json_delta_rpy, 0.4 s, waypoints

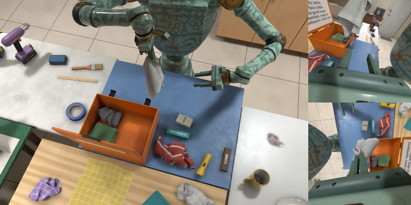R 415 -80 470, -1 18 -98, 100 0 -1, 4. L 391 126 285, 0 -94 -34, -100 0 0, 46. Base. Camera 1116 41 1368, -47 -8 -88, -13 99 -2

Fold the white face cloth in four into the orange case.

{"right": {"position": {"x": -3.2, "y": -0.5, "z": 0.9}, "rotation": {"roll": -0.2, "pitch": -0.2, "yaw": 0.2}, "grip": 0.02}, "left": {"position": {"x": -2.9, "y": -0.8, "z": 1.1}, "rotation": {"roll": 0.1, "pitch": -0.2, "yaw": 0.1}}, "base": {"forward": -68.9, "left": -11.2, "turn_left": -7.0}}
